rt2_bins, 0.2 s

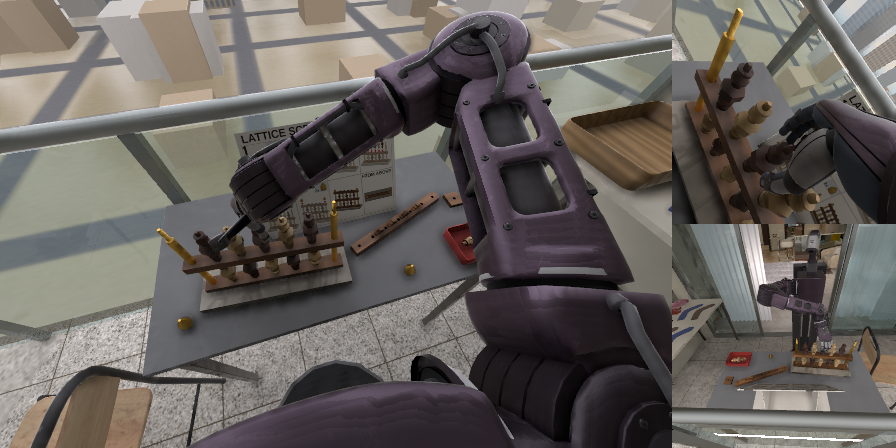R 423 63 228, 0 -2 -100, 89 46 -2, 48, tips 13 10 104, 18 72 106, 4 69 105, -10 64 102, -23 62 92. Base. Head -15 54. Camera 122 -19 623, 56 -15 -81, -25 -97 0

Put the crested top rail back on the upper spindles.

0 136 115 156 127 128 132 104 128 128 128 128 128 128 128 128 128 128 128 128 128 128 128 128 128 128 128 128
